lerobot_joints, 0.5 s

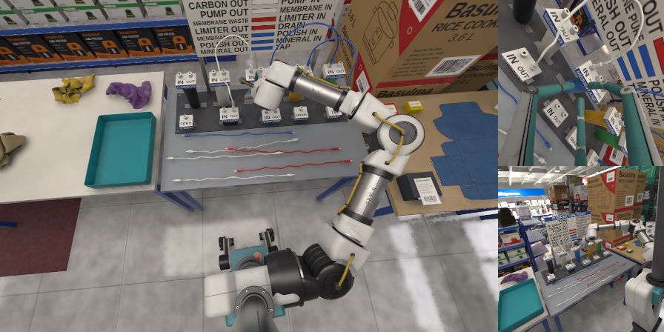R joints 127 38 -111 92 -111 59 -55, 792 -149 1025, 75 -2 -66, 29 -89 36, 31, tips 0 -22 199, 19 11 199, -19 11 200. Torso joints 240. Base. Camera 158 -16 1737, 35 -5 -93, -16 -99 0
{"j1.pos": 127.0, "j2.pos": 38.3, "j3.pos": -111.5, "j4.pos": 91.7, "j5.pos": -110.6, "j6.pos": 58.8, "j7.pos": -55.0, "grip.pos": 18, "thumb_x.pos": 0.0, "thumb_y.pos": -22.3, "thumb_z.pos": 199.5, "index_x.pos": 19.0, "index_y.pos": 11.0, "index_z.pos": 199.4, "middle_x.pos": -19.3, "middle_y.pos": 10.7, "middle_z.pos": 199.8, "t1.pos": 240.0, "forward.pos": 0.0, "left.pos": 0.0, "turn_left.pos": 0.0}

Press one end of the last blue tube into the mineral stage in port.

{"j1.pos": 130.0, "j2.pos": 38.3, "j3.pos": -111.7, "j4.pos": 88.7, "j5.pos": -91.3, "j6.pos": 68.4, "j7.pos": -85.2, "grip.pos": 18, "thumb_x.pos": 0.0, "thumb_y.pos": -22.3, "thumb_z.pos": 199.5, "index_x.pos": 18.8, "index_y.pos": 11.4, "index_z.pos": 199.4, "middle_x.pos": -19.5, "middle_y.pos": 10.7, "middle_z.pos": 199.9, "t1.pos": 239.6, "forward.pos": 0.0, "left.pos": 0.0, "turn_left.pos": 0.0}
